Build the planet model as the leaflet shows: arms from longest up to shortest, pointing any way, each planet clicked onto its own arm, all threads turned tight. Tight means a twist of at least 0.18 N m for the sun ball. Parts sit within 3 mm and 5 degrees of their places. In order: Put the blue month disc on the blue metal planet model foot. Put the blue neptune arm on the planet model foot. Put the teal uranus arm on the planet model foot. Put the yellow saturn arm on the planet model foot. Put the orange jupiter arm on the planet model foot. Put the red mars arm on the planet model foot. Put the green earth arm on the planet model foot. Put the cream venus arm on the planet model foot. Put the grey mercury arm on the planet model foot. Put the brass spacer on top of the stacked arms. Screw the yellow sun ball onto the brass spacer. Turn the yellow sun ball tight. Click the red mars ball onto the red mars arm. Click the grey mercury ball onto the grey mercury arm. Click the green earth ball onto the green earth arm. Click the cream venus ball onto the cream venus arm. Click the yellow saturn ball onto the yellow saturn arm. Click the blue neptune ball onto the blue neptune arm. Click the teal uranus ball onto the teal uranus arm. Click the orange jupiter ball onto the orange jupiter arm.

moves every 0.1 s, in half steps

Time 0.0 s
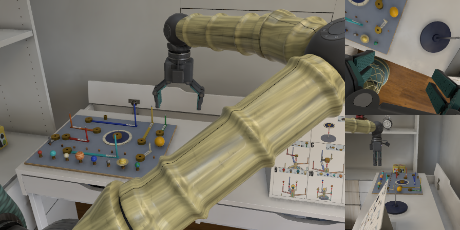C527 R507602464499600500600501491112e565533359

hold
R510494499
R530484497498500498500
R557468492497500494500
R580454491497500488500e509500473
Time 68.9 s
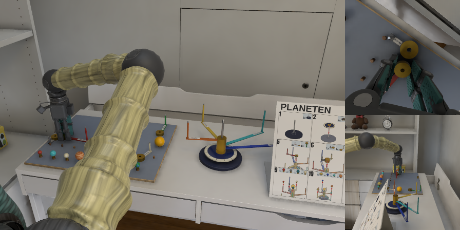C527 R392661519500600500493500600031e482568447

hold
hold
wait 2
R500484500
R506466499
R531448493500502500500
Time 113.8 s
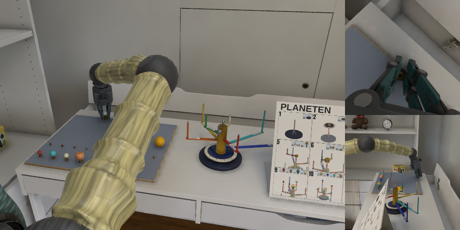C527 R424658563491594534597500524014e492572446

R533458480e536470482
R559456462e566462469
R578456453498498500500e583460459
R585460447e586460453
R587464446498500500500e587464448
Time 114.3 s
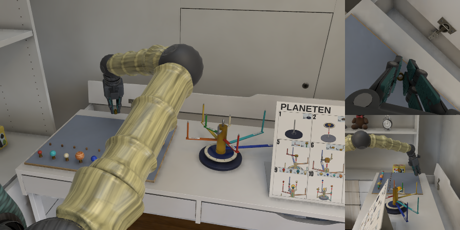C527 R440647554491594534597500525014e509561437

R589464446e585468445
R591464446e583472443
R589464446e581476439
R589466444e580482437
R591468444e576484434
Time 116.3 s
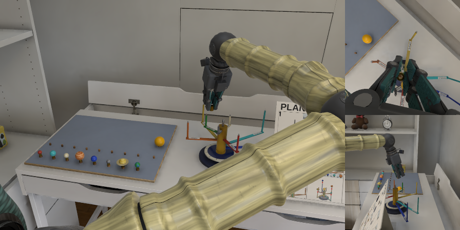C527 R538614495491594534597500525014e579562361

R541512477
R517510490
hold
hold
R500500500
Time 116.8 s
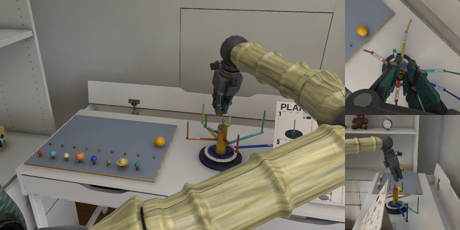C527 R544616492492594533597500525014e581565357

hold
R505502494500500496500
R507504489503500490500
R507510489503500490500
R505514494503500492500
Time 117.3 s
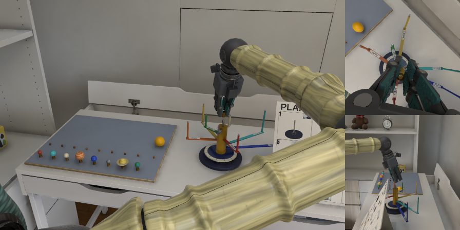C527 R545617490496594534597496524014e581565355

R502518498
R498518498500500498500
R496516498
R496514500
R498512500
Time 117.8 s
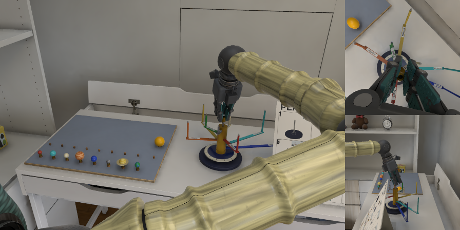C527 R545622490498594535597492524014e582566355

R498510500
R500510500497500508500
R504510500496500516500
R502506500497500512500
Re502508500
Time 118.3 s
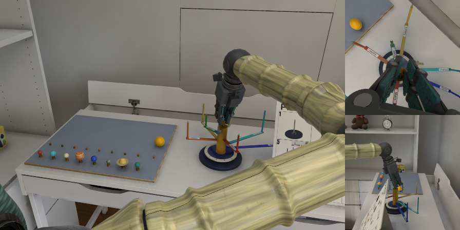C527 R546625490492594534597500525014e582568355

hold
hold
hold
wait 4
R498506500
R498514498500500500515
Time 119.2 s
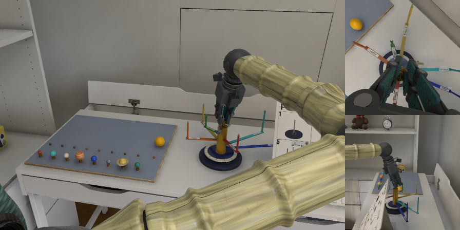C527 R546625490491594533597500525014e582569355

hold
hold
R498498500
hold
hold
R498480500
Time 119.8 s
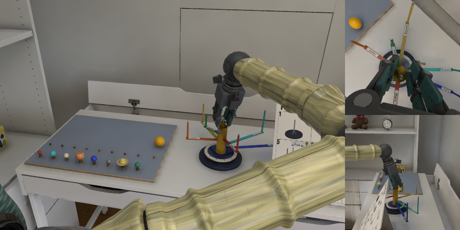C527 R546627490491594533597500525029e583569355

R494460501500498500500
R479442504498488498500
R463438508494476497525
R448454514490468497500e479470542
R440474517491464495500e476474552
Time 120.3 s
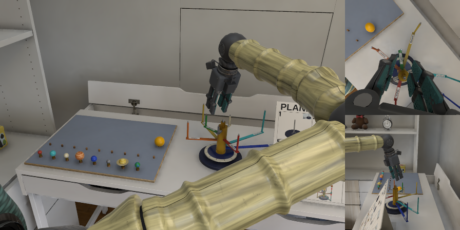C527 R541615491488595529593500536034e579563360

R433494519493462495500e474476551
R434502517493462495500e474478551
R434506517493462495500e474484553
R433510519493462495500
R434518517493464493500
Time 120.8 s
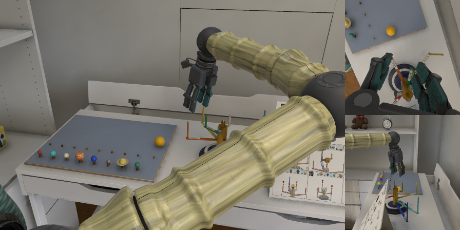C527 R521615496485598516572500570054e571557375

R436518517495464493500
R438522517495464493500
R440526515495464493500e468496555
R442532515495462491500e470502553
R444534516497462492500e468502553
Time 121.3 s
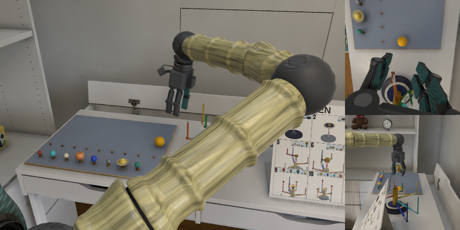C527 R506621500488599506547500588054e562555389

R446540514497464492500e468504549
R452546513497464492500e470508547
R458550511499464492500e473510541
R465556510499462490500e475514539
R473564507499464490500
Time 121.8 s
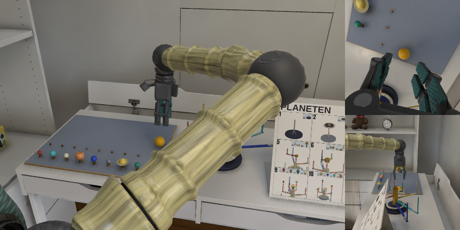C527 R493633504495600501513500599054e554557402

R477568505501468492500
R486562502500478496500
R494550501e498522514
R498526500
R500508500
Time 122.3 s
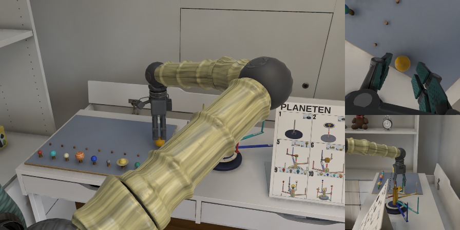C527 R489649505500600500493500600054e552562407

hold
R498498500
R498502500
R498520500
R498538498
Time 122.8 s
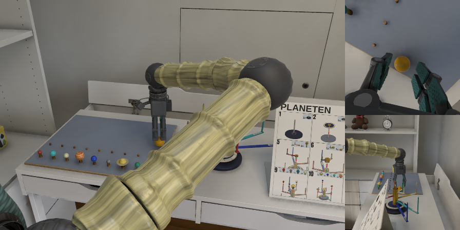C527 R489651505500600500493500600054e552562408

R498546498
R500540500e501520506
R500522500
R500506500
hold
